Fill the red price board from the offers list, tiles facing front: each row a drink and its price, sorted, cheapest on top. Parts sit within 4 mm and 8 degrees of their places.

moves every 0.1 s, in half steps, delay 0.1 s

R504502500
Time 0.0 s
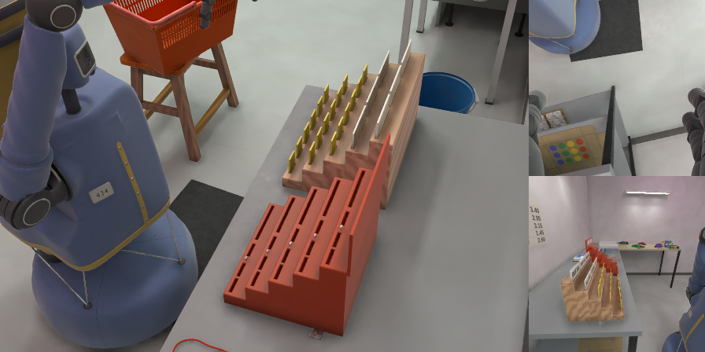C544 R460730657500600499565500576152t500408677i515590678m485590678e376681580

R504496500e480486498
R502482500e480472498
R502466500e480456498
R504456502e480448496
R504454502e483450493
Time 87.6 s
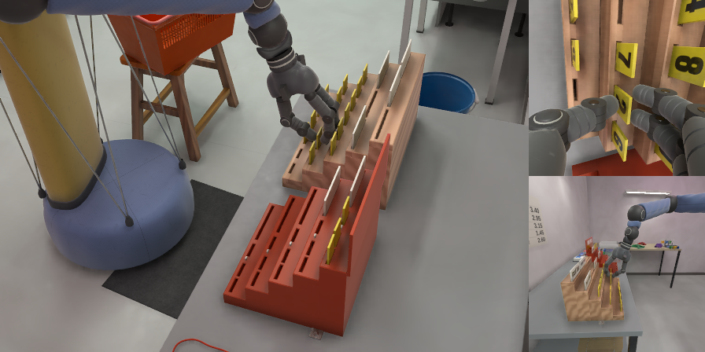C544 R512741537535593487587462467013t500491676i515526678m485526678e389632504

hold
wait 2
R500504498t500510494i500495501m500495501
hold
Ri500494500m500494500
Ri500492499m500492499
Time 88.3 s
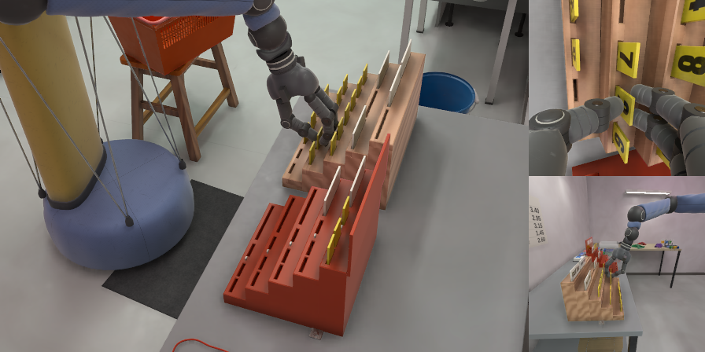C544 R512742536535593487587462467001t500499671i515523679m485523679e388633504

Ri500492499m500492499
Ri500493500
Ri500493499m500492499
Rt500504499i500492499m500492499
Rt500505498i500490497m500490497
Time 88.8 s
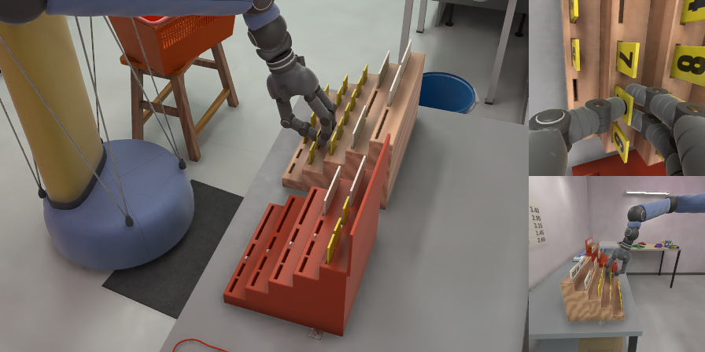C544 R512741536535593487587462467000t500497672i515518680m485518680e388633504

Rt500507498i500488496m500488496
hold
hold
R502502498t500504496i500492497m500492497
R502494498t500505495i500490496m500490496
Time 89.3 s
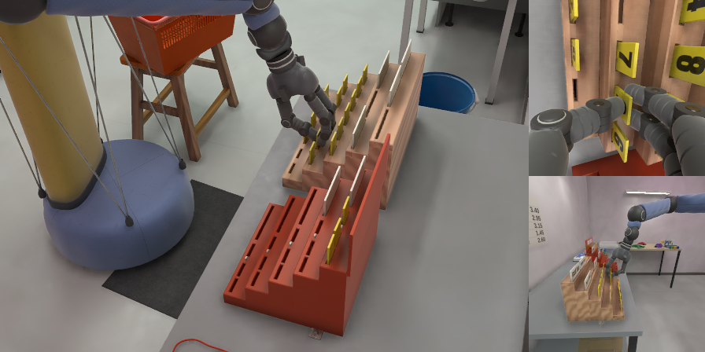C544 R512741536535593487587462467000t500497673i515517680m485517680e388633504

R502478498t500507494i500488496m500488496
R498460498t500510493i500488495m500488495e482478497
R493448493t500513493
R487442485i500488495m500488495
R481450464
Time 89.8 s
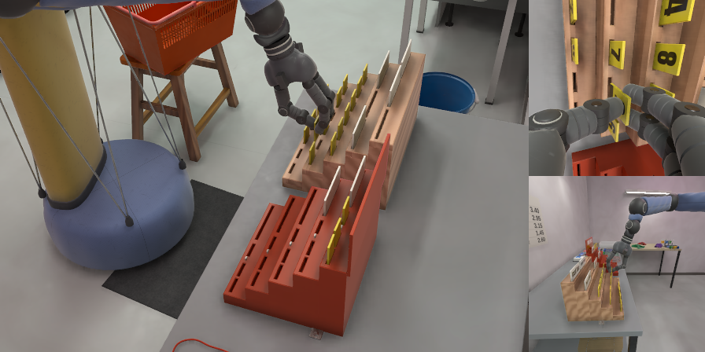C544 R510730535536592487587462467000t500496671i515516679m485516679e384629503

R477460442
R481468414500500500500e437496485
R484472394e433500485
R491474387e441502487
R493476385e449502490
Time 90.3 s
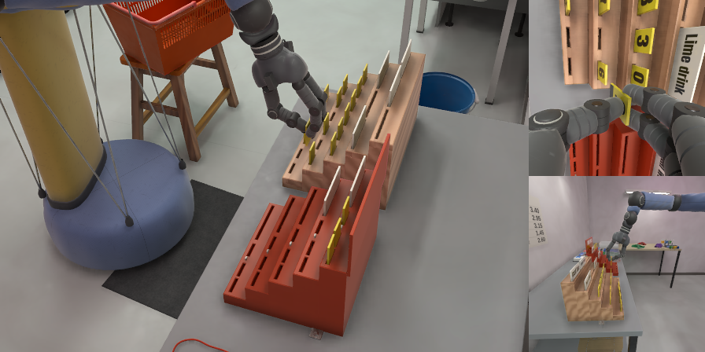C544 R505719514536592487587462468000t500497671i515516679m485516679e372628500

R495476383498500498500e456502493
R495474383
R495476385
R495476385
R497476385e482498497
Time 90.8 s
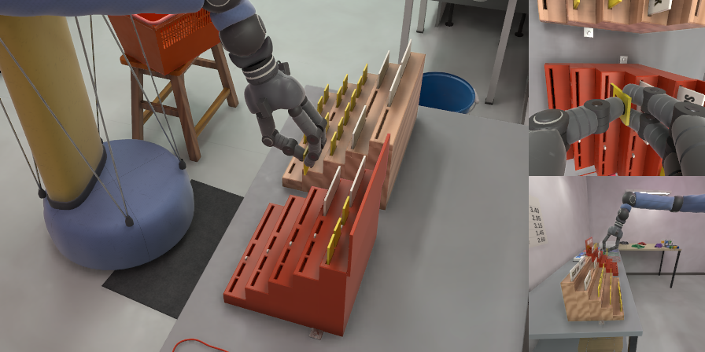C544 R504712484537592487586461468000t500497671i515516679m485516679e366629499

R497478387498502498500e484490499
R502486400e492492499
R507498416
R515514441498500500500
R519532463
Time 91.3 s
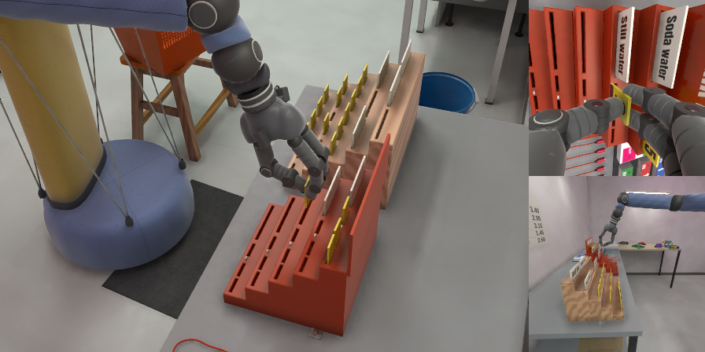C544 R504708460538592487586460468000t500497671i515516679m485516679e369628500

R520540481
R517538491
R512530495
R508520497
hold
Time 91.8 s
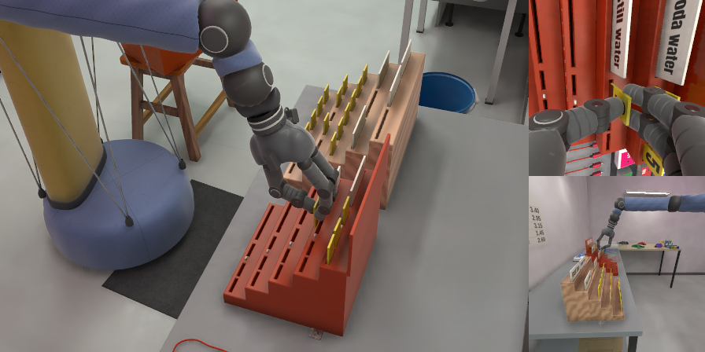C544 R508716458538592486586460468000t500497671i515516679m485516679e373629500

hold
hold
R502506498
R504508496
R506512494500500502500
R504516496
